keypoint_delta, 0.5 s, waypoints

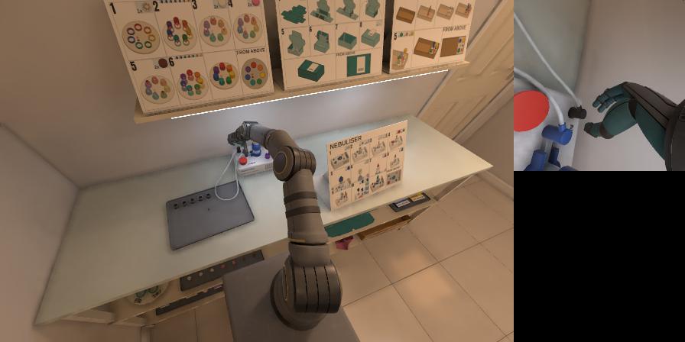R -93 614 719, 18 87 46, -93 0 37, 30, tips 13 18 104, 21 60 106, 6 61 106. Base. Head -19 49. Camera 735, 0 75 66, 100 0 0

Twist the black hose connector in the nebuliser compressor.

R500530500503500499494499501t500500500i500500500m501500500 B500500500
